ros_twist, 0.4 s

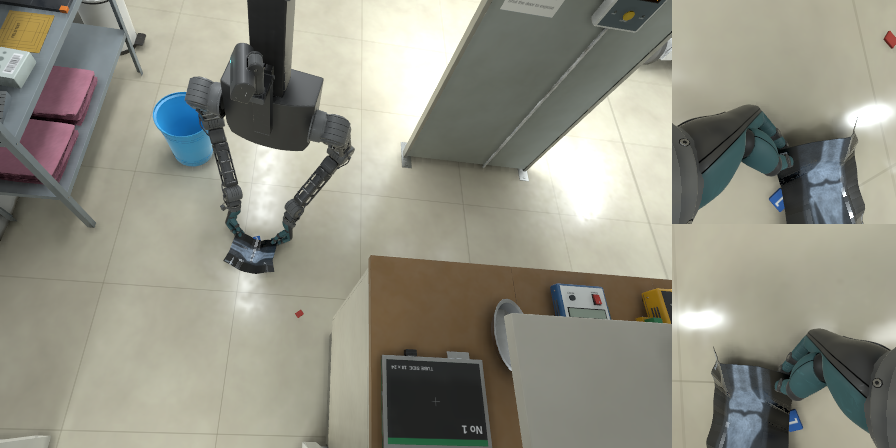R 267 -87 39, 59 65 -47, -1 -59 -81, 0, tips 15 40 124, 21 50 126, 5 49 125, -12 47 122. L 259 91 38, 59 -66 -47, 0 -58 82, 0, tips 16 -40 124, 21 -50 125, 5 -51 125, -12 -46 121. Base. Camera 975 282 1910, -43 4 -90, -21 97 15

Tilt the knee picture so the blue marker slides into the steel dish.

right_twist: {linear: {x: 0.000, y: 0.000, z: 0.000}, angular: {x: 0.00, y: 0.00, z: 0.00}}
right_gripper: {position: 0.000}
right_thumb: {thumb_x: 0.000, thumb_y: 0.000, thumb_z: 0.000}
right_index: {index_x: 0.000, index_y: 0.000, index_z: 0.000}
right_middle: {middle_x: 0.000, middle_y: 0.000, middle_z: 0.000}
right_ring: {ring_x: 0.000, ring_y: 0.000, ring_z: 0.000}
left_twist: {linear: {x: 0.000, y: 0.000, z: 0.000}, angular: {x: 0.00, y: 0.00, z: 0.00}}
left_gripper: {position: 0.000}
left_thumb: {thumb_x: 0.000, thumb_y: 0.000, thumb_z: 0.000}
left_index: {index_x: -0.001, index_y: -0.003, index_z: 0.000}
left_middle: {middle_x: 0.000, middle_y: 0.000, middle_z: 0.000}
left_ring: {ring_x: 0.000, ring_y: 0.000, ring_z: 0.000}
cmd_vel: {linear: {x: 0.000, y: 0.000}, angular: {z: 0.000}}
